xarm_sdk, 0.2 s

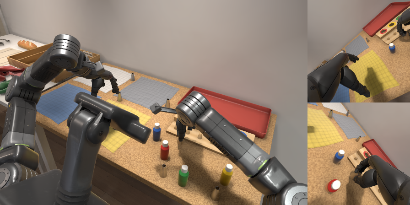R 567 -56 862, 0 0 -100, 91 42 0, 9, tips 15 34 125, 23 59 125, 7 59 126, -10 41 58, -21 40 52. L 478 211 969, 0 0 -100, -100 0 0, 96, tips 15 12 123, 23 -106 124, 6 -106 125, -10 -40 66, -21 -39 59. Base. Camera 35 -262 1380, 71 43 -56, 54 -84 3
right.set_servo_cartesian([566.8, -56.1, 861.6, 179.7, 0.0, 114.6])
right.set_gripper_position(84)
right.move_thumb(15.5, 34.5, 124.7)
right.move_index(23.4, 58.9, 125.4)
right.move_middle(6.5, 59.0, 125.5)
right.move_ring(-10.1, 40.6, 57.6)
right.move_little(-21.3, 40.2, 52.4)
left.set_servo_cartesian([478.4, 211.3, 968.7, 179.9, -0.1, -90.0])
left.set_gripper_position(850)
left.move_thumb(15.1, 12.3, 123.0)
left.move_index(23.3, -105.5, 124.3)
left.move_middle(5.9, -106.2, 125.3)
left.move_ring(-9.7, -40.0, 65.9)
left.move_little(-20.9, -39.3, 59.4)
base.move(0.0, 0.0, 0.0)

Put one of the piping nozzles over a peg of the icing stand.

right.set_servo_cartesian([575.7, -67.2, 884.4, 179.8, 0.0, 112.6])
right.set_gripper_position(0)
right.move_thumb(15.4, 43.6, 121.3)
right.move_index(23.2, 56.0, 123.8)
right.move_middle(6.3, 53.8, 123.4)
right.move_ring(-10.4, 40.9, 57.4)
right.move_little(-21.3, 41.2, 51.5)
left.set_servo_cartesian([478.5, 211.2, 968.6, 180.0, 0.0, -90.0])
left.move_thumb(15.0, 12.0, 123.1)
left.move_index(23.1, -105.7, 124.2)
left.move_middle(6.0, -106.2, 125.3)
left.move_ring(-9.8, -40.1, 65.9)
left.move_little(-20.6, -39.3, 59.2)
